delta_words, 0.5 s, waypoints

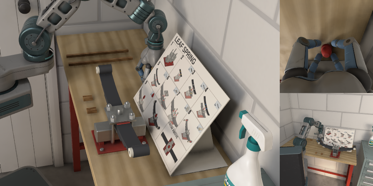R 92 889 1399, 0 100 0, 87 0 -49, 50, tips 0 -35 158, 35 0 158, 0 35 158, -35 0 157. Base. Camera 913, 3 56 83, 100 -5 0

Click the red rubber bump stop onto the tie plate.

R right 0 close 34t500513498i486500497m500485497r514500497 B500500500
